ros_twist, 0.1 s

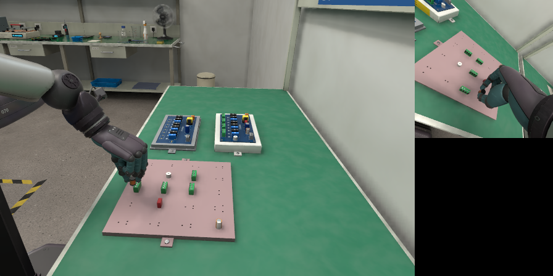R 453 -81 59, 0 0 -100, 100 0 0, 2, tips 15 34 124, 16 58 126, 7 44 66, -10 41 59, -21 40 53. Base. Camera 646 -589 422, -4 89 -45, 100 6 2

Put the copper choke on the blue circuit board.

twist: {linear: {x: 0.053, y: 0.237, z: 0.007}, angular: {x: 0.00, y: 0.00, z: 0.00}}
gripper: {position: 0.000}
thumb: {thumb_x: 0.000, thumb_y: 0.000, thumb_z: 0.000}
index: {index_x: 0.000, index_y: 0.000, index_z: 0.000}
middle: {middle_x: 0.000, middle_y: 0.000, middle_z: 0.000}
ring: {ring_x: 0.000, ring_y: 0.000, ring_z: 0.000}
little: {little_x: 0.000, little_y: 0.000, little_z: 0.000}
cmd_vel: {linear: {x: 0.000, y: 0.000}, angular: {z: 0.00}}
